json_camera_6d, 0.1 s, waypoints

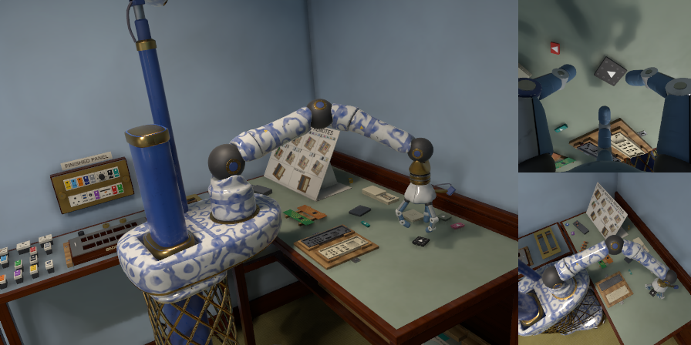R 511 167 1412, 12 93 34, -65 34 -68, 67, tips 0 -49 147, 33 19 141, -32 18 139. Base. Camera 760, -13 -93 -34
{"arm": {"position": [0.511, 0.167, 1.412], "rotation": [0.748, 0.138, -0.649, -0.652, 0.336, -0.680], "gripper": 0.067, "thumb": [0.000, -0.049, 0.147], "index": [0.033, 0.019, 0.141], "middle": [-0.032, 0.018, 0.139]}, "base": [0.000, 0.000, 0.000]}

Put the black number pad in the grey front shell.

{"arm": {"position": [0.523, 0.168, 1.412], "rotation": [0.720, 0.148, -0.678, -0.681, 0.338, -0.650], "gripper": 0.052, "thumb": [0.000, -0.034, 0.136], "index": [0.029, 0.016, 0.134], "middle": [-0.029, 0.017, 0.135]}, "base": [0.000, 0.000, 0.000]}
